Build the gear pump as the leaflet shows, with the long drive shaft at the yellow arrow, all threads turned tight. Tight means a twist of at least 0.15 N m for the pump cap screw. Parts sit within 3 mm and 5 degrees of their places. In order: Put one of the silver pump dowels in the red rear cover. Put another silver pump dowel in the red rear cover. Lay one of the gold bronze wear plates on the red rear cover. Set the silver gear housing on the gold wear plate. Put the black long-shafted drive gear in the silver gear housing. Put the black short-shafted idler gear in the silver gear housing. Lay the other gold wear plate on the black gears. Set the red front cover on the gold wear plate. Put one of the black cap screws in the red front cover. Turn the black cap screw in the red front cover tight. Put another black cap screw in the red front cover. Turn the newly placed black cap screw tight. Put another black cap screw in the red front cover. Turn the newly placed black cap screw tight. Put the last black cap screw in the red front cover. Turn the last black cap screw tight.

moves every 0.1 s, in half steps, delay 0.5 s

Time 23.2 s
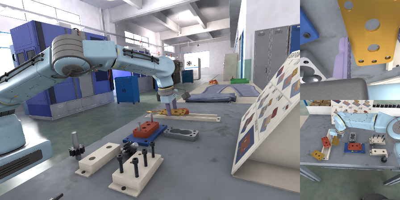C510 R522542410513599511562483577058e447479364

R419500451502594512500
R430514457503580510500
R445524467502566508500
R466524480501542506500
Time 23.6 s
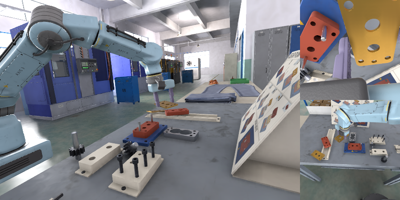C510 R506532400508600500599492512058e437463360

R486520492501520502500
R496512498500508500500
hold
hold
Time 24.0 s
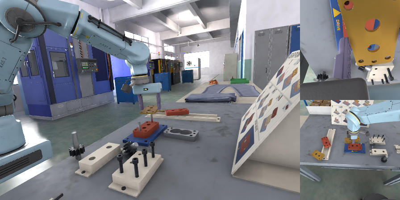C510 R493535392502600500592498461058e428455354

R501500502
R501504502
R500508500
R498514501499500498500
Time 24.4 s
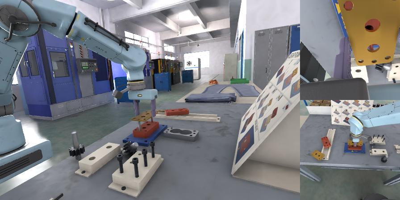C510 R491538391501600500588499452058e428456353

R498524501
R498530501
R500532500
R500530500
R500520500
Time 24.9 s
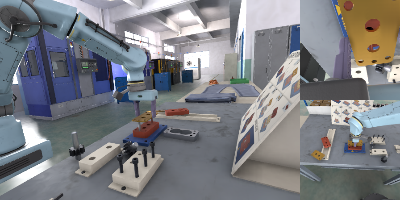C510 R491539391501600500588499452058e429457352

R500508500
R500502500
hold
hold
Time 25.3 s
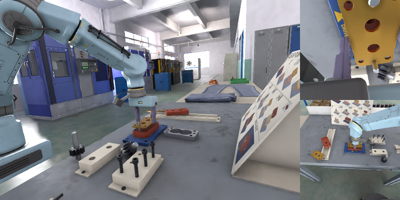C510 R491546392501600500588499452058e431460352

R500504500500500500510
R500504500500500500508
hold
hold
R498498501
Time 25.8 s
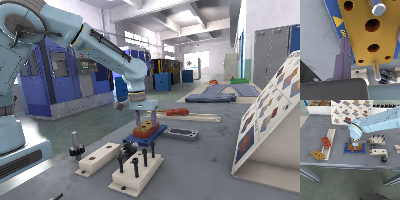C510 R491548391501600499588499452058e431460352

R497496502
hold
hold
R500500500
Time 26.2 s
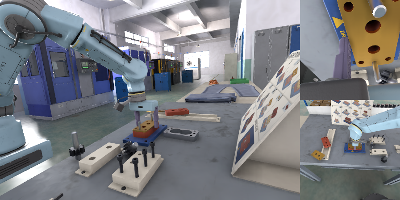C510 R491548391501600499588499452066e432461352

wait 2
R500496500
R500490500
R505480497500494500500
R514474492500484500503
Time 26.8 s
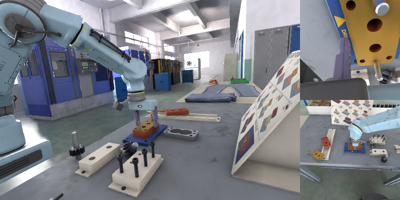C510 R491548392501600499588499452066e431460352

R529476481500466500500
R542482474500448500500
R553494468501434502500e523550475
R558502465500426500500e532576463
R559508462500426500500e531572473
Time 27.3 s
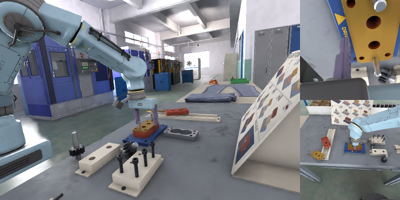C510 R492545391501600500589499455066e430459352

R558506465500428500500e529552498
R555506467500430500500
R553508468500430500500
R553512468499432498500
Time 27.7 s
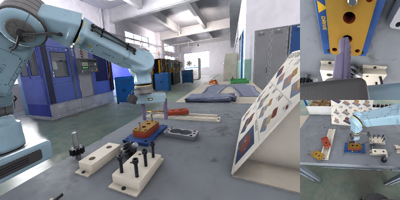C510 R503542384501600500600499502069e435469347

R548518471499436498500
R539526476500444500500
R526526485500460500500
R512520493500480500500
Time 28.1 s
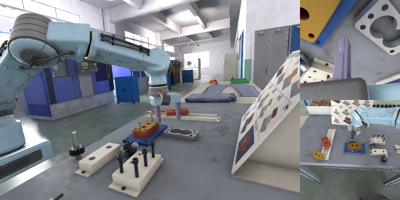C510 R514543377500600501588500547069e441479348

R503512498500492500500
hold
hold
hold
